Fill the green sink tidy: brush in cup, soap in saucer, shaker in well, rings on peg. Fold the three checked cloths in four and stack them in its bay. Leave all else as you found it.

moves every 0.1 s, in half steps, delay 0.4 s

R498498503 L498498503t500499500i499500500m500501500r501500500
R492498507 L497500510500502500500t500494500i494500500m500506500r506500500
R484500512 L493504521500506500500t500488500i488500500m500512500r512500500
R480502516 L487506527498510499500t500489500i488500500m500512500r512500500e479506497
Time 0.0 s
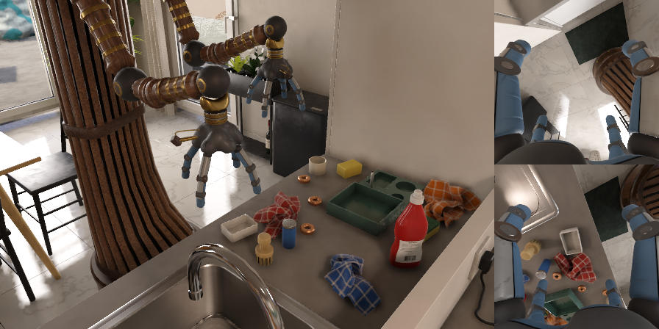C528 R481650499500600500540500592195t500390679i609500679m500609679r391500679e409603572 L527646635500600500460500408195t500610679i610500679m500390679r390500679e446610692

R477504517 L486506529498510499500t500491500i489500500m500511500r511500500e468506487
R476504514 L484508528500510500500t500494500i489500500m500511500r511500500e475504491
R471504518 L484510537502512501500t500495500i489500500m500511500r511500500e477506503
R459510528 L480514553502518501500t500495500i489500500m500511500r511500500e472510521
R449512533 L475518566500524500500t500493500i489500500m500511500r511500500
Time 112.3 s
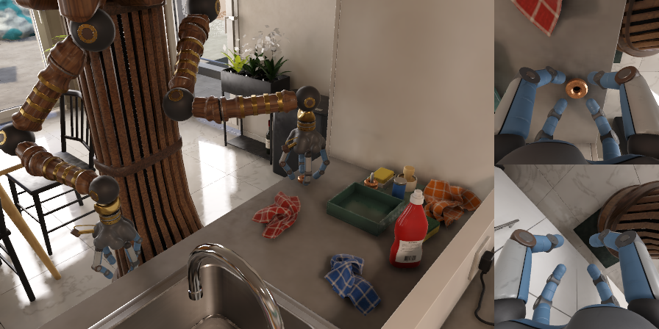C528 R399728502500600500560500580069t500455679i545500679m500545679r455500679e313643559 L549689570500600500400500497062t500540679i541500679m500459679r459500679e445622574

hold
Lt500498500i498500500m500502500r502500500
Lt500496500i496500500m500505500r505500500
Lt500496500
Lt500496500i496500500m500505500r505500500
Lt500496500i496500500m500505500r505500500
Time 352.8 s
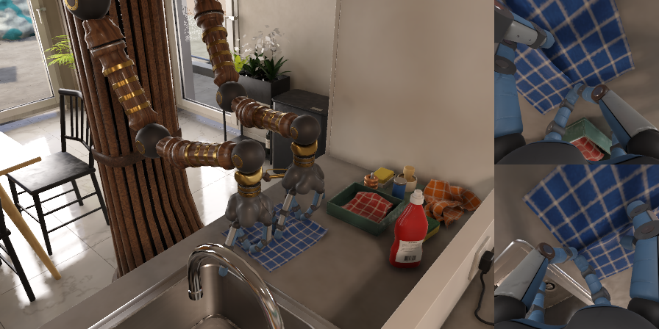C528 R501691476500600500579500438000t500489676i616500677m500508674r384500677e427641547 L540690513500600500421500561000t500507680i626500672m500494679r375500672e487626603

hold
hold
hold
hold
hold
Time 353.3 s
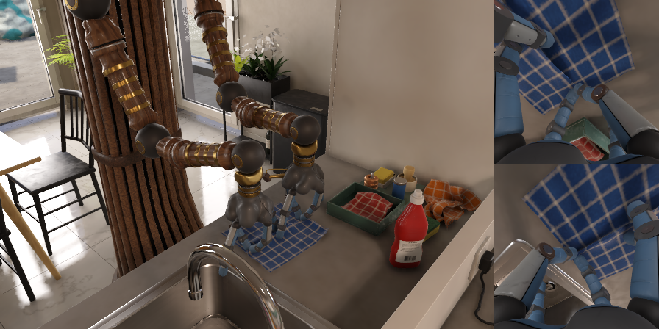C528 R501691476500600500579500438000t500489676i616500677m500508674r384500677e427641547 L540690513500600500421500561000t500507679i617500677m500494679r384500677e487626603

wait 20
R499492502 L499490502
R499488502 L499480502
R501486503 L499476502
R501488503 L500476504t500479486
R501490503 L500484504t500490491i508500496m500516487r492500496
R498492503 Lt500512500i520500488m500491497r483500491
R498492503 L499498502t500525500i521500487m500474502r477500486
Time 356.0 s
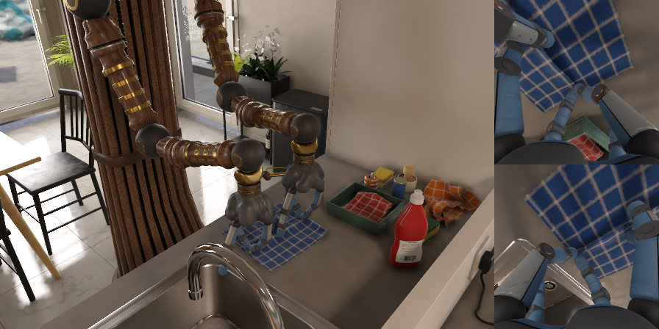C528 R501690476500600500579500438000t500489676i616500677m500508674r384500677e427641547 L540688513500600500421500561000t500507679i616500677m500494679r384500677e487626603

R501492503 Li516500489m500471502r480500486
R501492503 Lt500518500i513500490r485500488
R498494503 Li509500493
R498494503 Lt500503500m500497500
R499492502 Li503500497
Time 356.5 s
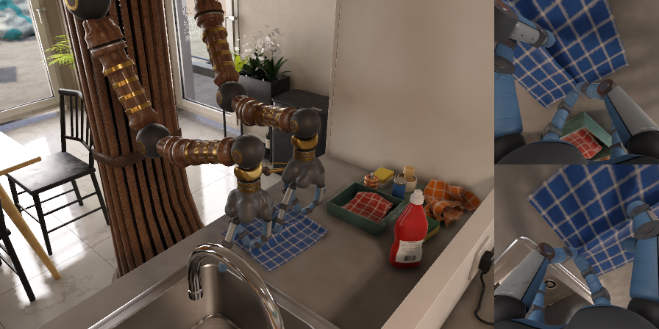C528 R501687476500600500579500438000t500489676i616500677m500508674r384500677e427641547 L540685513500600500421500561011t500517679i631500668m500487676r369500669e487626602

R501492503 L499498502
R501494503
R501494503
R499492502 L498498503
R498492503
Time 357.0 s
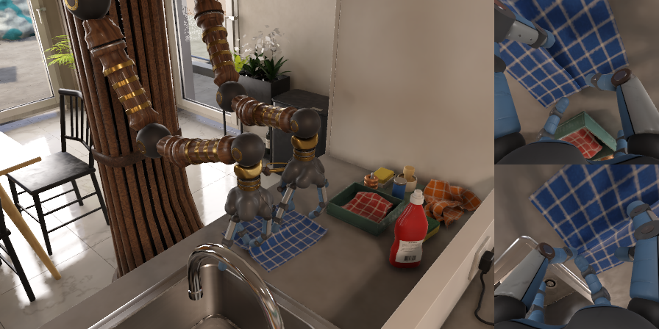C528 R501686476500600500579500438000t500489676i616500677m500508674r384500677e428640546 L540685513500600500421500561050t500535679i645500658m500465679r355500658e487626602

R498492503
R501492503 L499496502i500500501
R501492503
R498494503 Li500500501
R498494503
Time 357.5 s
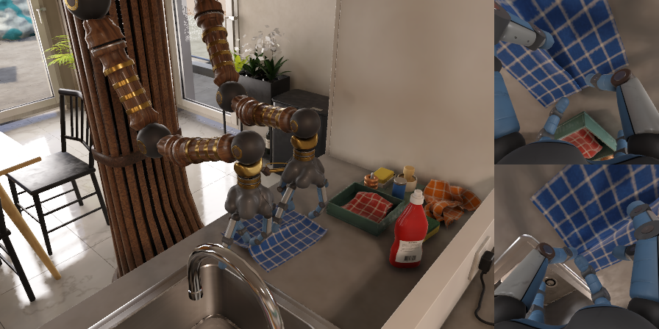C528 R501684476500600500579500438000t500489676i616500677m500508674r384500677e428640546 L540685512500600500421500561050t500535679i646500657m500465679r355500658e487626602

hold
Li501500499
hold
hold
Li502500498
